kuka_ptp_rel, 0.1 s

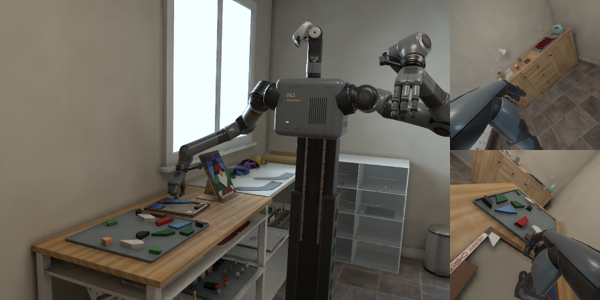R joints -48 37 32 84 97 -48 -69, 125 -631 66, -1 1 -100, 100 4 0, 18, tips 17 22 107, 26 70 109, 6 43 75, -13 41 66. L joints 11 73 23 129 74 -97 34, 479 371 558, 0 0 -100, -100 0 0, 96, tips 17 13 122, 29 -106 123, 6 -107 125, -18 -107 121. Torso joints 866. Base. Camera 1663 438 603, -87 -46 -15, -47 88 3

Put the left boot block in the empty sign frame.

R: PTP_REL {A1 -0.81, A2 -0.22, A3 -2.41, A4 2.59, A5 -7.94, A6 6.08, A7 14.01}
R: GRIP(18.1)
